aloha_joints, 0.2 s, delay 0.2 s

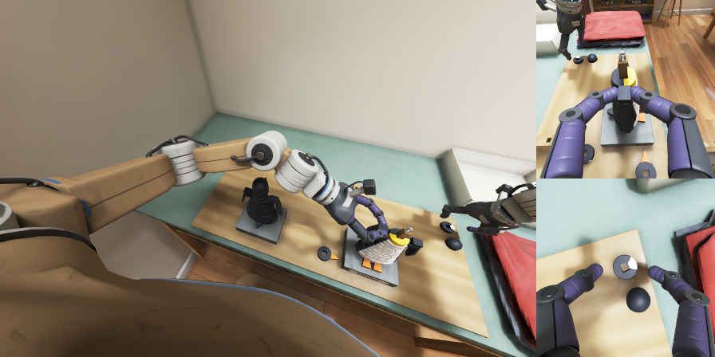R joints 98 46 -124 78 -50 -6 -128, 512 -448 839, 32 -11 -94, -32 -95 0, 53, tips 0 -35 146, 0 34 147. L joints 60 10 -70 100 -44 -11 154, 327 -158 978, -1 -89 -46, -100 1 1, 9, tips 0 12 144, 0 -14 145. Torso joints 498. Base. Head 20 52. Camera 93 23 1360, 58 21 -79, 34 -94 0
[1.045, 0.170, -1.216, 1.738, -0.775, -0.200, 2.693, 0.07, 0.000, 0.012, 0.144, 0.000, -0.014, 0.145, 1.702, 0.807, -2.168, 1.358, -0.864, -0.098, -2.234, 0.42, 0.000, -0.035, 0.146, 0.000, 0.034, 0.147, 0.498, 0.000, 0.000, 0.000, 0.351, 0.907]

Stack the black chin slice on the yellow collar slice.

[1.033, 0.163, -1.222, 1.732, -0.760, -0.213, 2.679, 0.00, 0.000, -0.017, 0.126, 0.000, 0.029, 0.116, 1.701, 0.809, -2.168, 1.364, -0.862, -0.103, -2.231, 0.42, 0.000, -0.035, 0.146, 0.000, 0.035, 0.147, 0.498, 0.000, 0.000, 0.000, 0.348, 0.907]
